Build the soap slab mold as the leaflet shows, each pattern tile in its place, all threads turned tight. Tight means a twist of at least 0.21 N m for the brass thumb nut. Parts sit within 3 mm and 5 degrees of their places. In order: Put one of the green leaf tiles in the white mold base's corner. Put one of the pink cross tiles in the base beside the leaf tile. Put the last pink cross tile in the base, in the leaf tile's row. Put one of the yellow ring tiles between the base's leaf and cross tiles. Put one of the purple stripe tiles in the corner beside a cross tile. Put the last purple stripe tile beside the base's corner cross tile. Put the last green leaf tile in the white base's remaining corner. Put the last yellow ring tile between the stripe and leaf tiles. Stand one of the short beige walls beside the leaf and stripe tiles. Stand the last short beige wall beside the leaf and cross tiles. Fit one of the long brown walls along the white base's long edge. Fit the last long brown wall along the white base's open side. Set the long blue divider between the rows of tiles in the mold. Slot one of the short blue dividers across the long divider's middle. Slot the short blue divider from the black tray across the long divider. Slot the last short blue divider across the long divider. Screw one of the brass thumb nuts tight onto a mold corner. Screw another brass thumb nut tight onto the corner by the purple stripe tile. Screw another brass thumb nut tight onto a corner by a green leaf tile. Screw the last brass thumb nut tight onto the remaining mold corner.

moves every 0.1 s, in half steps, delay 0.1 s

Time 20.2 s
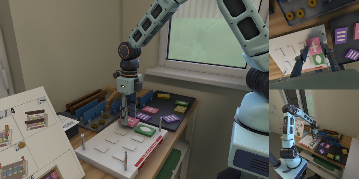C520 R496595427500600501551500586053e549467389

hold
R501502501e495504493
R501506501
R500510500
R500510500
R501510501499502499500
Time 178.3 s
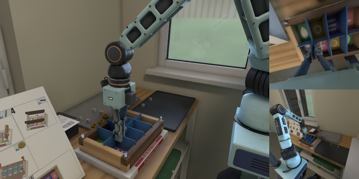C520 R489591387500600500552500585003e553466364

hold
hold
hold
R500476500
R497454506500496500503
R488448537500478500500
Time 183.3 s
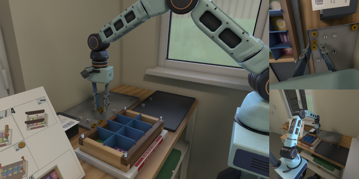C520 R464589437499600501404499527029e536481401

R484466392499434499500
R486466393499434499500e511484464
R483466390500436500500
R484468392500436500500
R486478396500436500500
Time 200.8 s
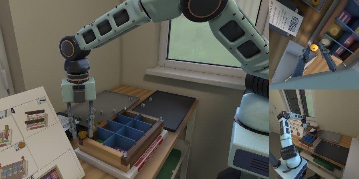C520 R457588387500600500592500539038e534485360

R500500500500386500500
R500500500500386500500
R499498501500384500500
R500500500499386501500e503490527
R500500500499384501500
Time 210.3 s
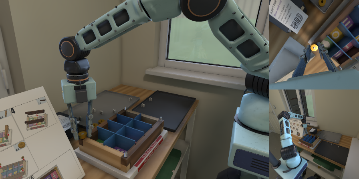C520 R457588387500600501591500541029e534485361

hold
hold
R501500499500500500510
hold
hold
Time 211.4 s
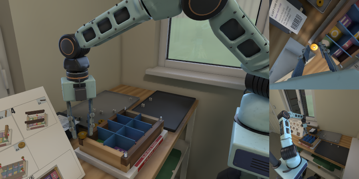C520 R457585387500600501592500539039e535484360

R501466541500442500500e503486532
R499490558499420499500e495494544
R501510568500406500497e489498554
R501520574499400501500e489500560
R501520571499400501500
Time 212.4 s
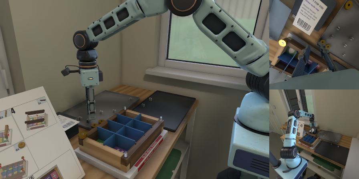C520 R458587421501600500456501590036e532483388

R501534552499420501500e491518543
R499542534501452501500
R499542513501482501500
R503526503
R501508501
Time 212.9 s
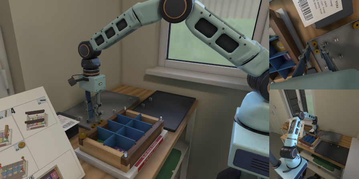C520 R458597431501600500419500559033e530488398

hold
hold
hold
R499512501500502500500
R499526501
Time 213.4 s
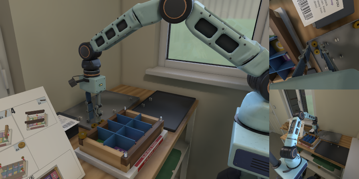C520 R458597431500600500419500559033e530488398

R499532501500502500500
R500528500
R500524500
R500518500
R500512500
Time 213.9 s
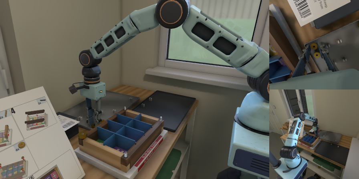C520 R458605431500600500420500560033e528491399

hold
hold
R499498499500500500489
hold
R500500500
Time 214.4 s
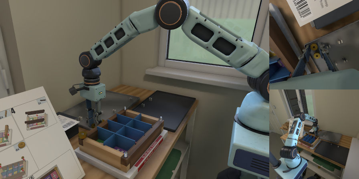C520 R458606431500600500420500560031e527492399

hold
hold
hold
R500478500500500500493
R501452499500500500504
R503418497
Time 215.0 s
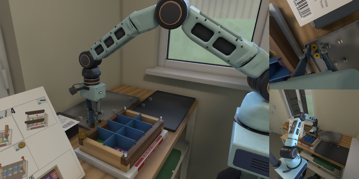C520 R458604431500600500420500560027e528491399

R505398488501496499500
R521404462501474499500
R537426431500450500500
R551456411499436499500e556438462
R557478398500430497500
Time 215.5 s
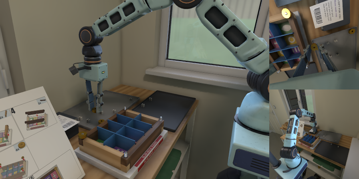C520 R462581423500600501410499543027e538476394

R557490395500428497500
R558488396500428497500
R560488395499428499500
R558490396499430499500
R560490398500430497500
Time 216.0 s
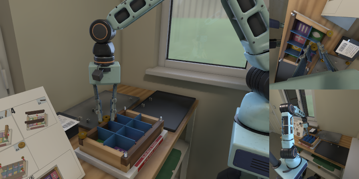C520 R478577394500600501403500476027e554463385

R560490395500428497500
R556498402499430499500
R549512412499436499500
R530528446499462499500
R510536477499488499500
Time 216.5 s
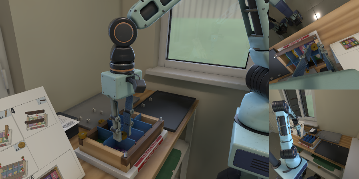C520 R493576368500600502438502422027e565457380

R501526496
hold
hold
hold
hold
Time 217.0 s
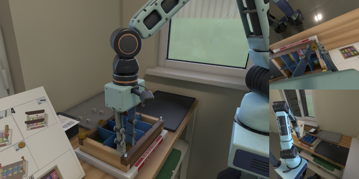C520 R495581364501600501442501419027e562458379

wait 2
R500502500
R501506499499500501500
R501510499
R501510499
R500512500
R500510500
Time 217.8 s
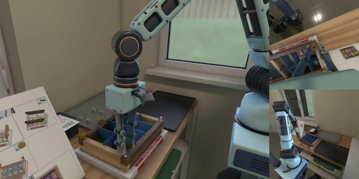C520 R495583364500600500442501419027e562459380

R500510500500500503500
R500512500
R500510500500500500500
R499510501e493504493
R499508501
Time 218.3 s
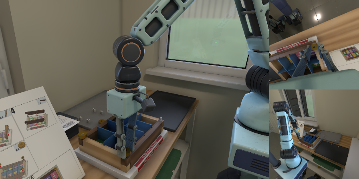C520 R495586364500600500442500419028e561459379

R500500500500500500500
hold
hold
hold
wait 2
R499500501500550500508
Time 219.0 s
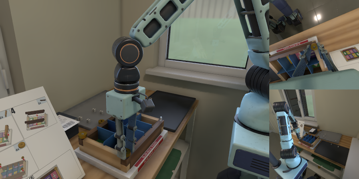C520 R495587364500600500442500419027e560459379

R499502501500598500500
R499502501500616500500
R500502500500616500500
R501502501500618500500
R501502501501616499500
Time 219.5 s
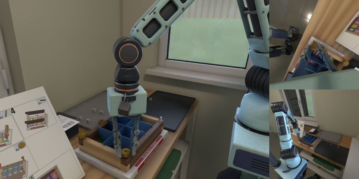C520 R495587364500600500401500486028e561459375

R501502501501618499500
R501502501500616500500e503504470
R501502501500620500500
R501502501501618499500
R501502501500616497500
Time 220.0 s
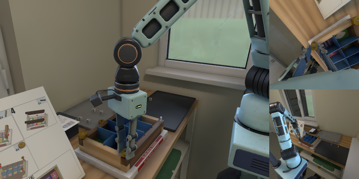C520 R495587364499600500444499583028e562460368

R501502501500618500500
R501502501500620500500e504506466
R501502501500618500500
R501504501501618499500
R503504500501618499500
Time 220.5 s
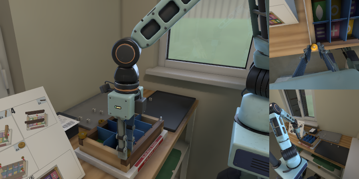C520 R495587364499600500549500587028e563461360

R503504500500616500500
R501504501500616500500e504514460
R500504500500616497500
R500504500501616499500
R501504499500618500500
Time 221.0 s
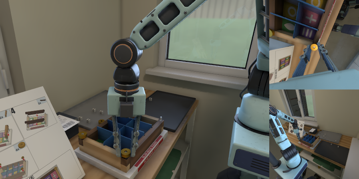C520 R495587364500600500600500494028e564464350

R500502500500612500500
R500502500501566499500e501516469
R500502500501522499500
hold
R500502500500500500500
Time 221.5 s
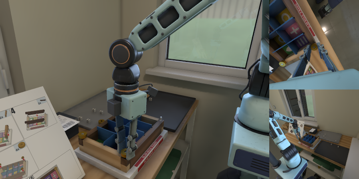C520 R495587364500600500569500427028e565468343

R500502500500500500510
hold
R500502500
hold
R500500500500492500500
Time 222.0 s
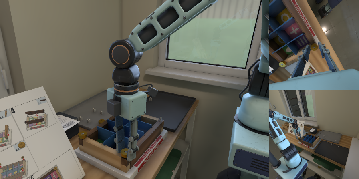C520 R495587364500600500568500427038e565468343

R500500500500452500500
R500500500500410500500
R500498500499390501500
R500498500499388501500
R500500500500390500500e499488531
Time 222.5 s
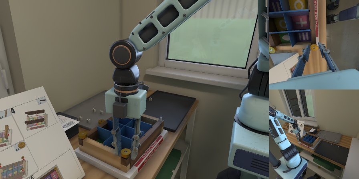C520 R495587364500600500597500476038e564465349

R500500500500390500500
R500500500500386500500
R500498500500386500500
R500500500500390500500
R499500499500388500500
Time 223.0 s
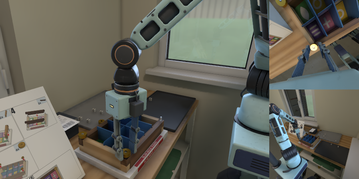C520 R495587364500600501568500573038e563462359

R500500500500388500500e497494524
R500498500500386500500
R500500500500388500500
R500500500500388500500
R500500500500390500500
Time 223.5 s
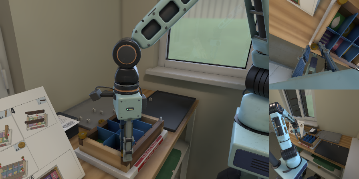C520 R495587364500600501468499595038e562460366

R500500500500390500500e497498519
R500500500500388500500
R500500500500386500500
R500500500500386500500
R500500500500386500500
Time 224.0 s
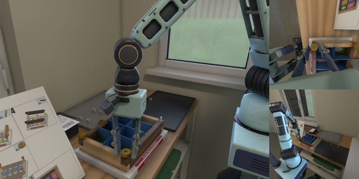C520 R495587364499600500402499519038e561459373

R500498500500386500500
R500498500500396500488
R500500500500436500500
R500502500500476500500
hold
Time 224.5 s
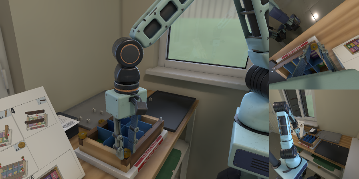C520 R495587364500600500426500432028e560459379

R500500500500510500500e501500490
R500502500500550500500e503500481
R500502500500590500500
R500502500500608500500
R500502500500614500500
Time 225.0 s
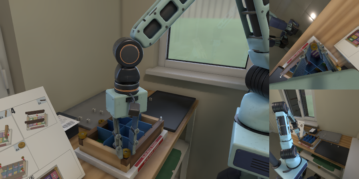C520 R495587364499600500408500460028e561459376

R500502500500614500500
R500502500499612499500
R500502500499614499500e504502471
R500502500500612500500
R500502500500614500500
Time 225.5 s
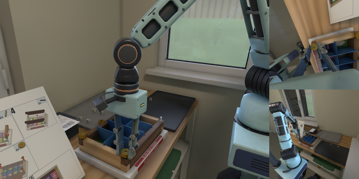C520 R495587364500600500421500561028e562460370

R500502500500612500500
R500502500501612499500
R500502500501612499500
R500502500500614500500e504506469
R500502500500612500500
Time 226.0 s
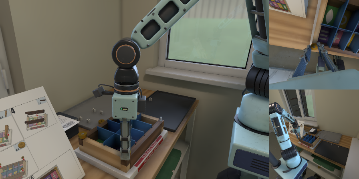C520 R495587364500600500517500599028e563461363

R500502500500614500500
R501502501500612500500
R501502501500614500500e505512461
R501504501500610500500
R501504501501614499500
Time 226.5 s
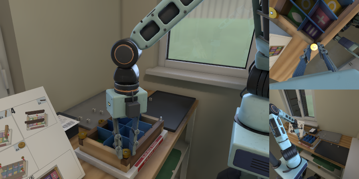C520 R495587364499600500594501533028e564463354

R501504501501614499500
R501504501501612499500
R501502501500606500500e503522457
R501502501500566500500
R501502501501522499500
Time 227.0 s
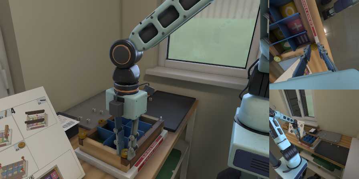C520 R495587364499600500575500434028e565467344

hold
hold
R501502501500500500510
hold
hold
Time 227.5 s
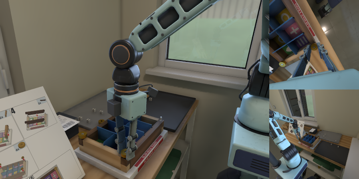C520 R495587364500600500568500427028e565468342

hold
R499500499500490500500
R499500499500452500500
R500500500500410500500
R500498500500390500500
